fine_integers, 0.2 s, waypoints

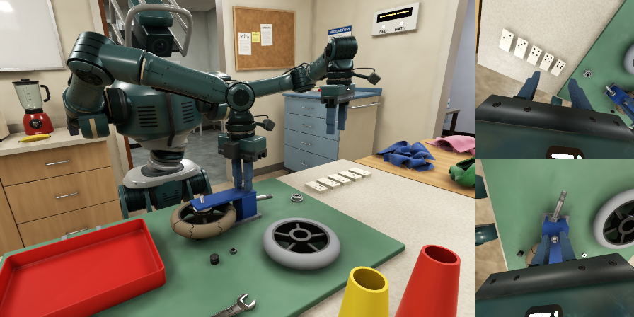R 461 74 101, 0 0 -100, 94 34 0, 20. L 462 386 195, 0 0 -100, 27 -96 0, 56. Base. Camera 970 -215 360, -83 46 -31, 49 87 -5
46101,7401,10069,-18009,-25698,13,2029,46244,38555,19450,31103,4345,29,5629,0,0,0

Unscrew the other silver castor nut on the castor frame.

46094,7413,10095,-19436,-24552,114,729,46255,38527,19472,31102,4344,31,5629,0,-11,0
